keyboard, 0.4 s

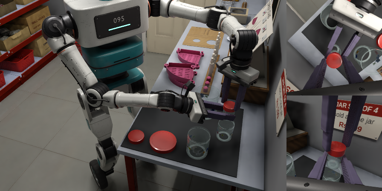R 305 682 735, 95 31 4, 5 -1 -100, 40. L 302 631 735, 0 100 0, -59 0 81, 47. Base. Camera 814, -3 62 78, 100 4 0

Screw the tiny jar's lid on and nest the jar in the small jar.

R> x10 L> w1 e5 x10
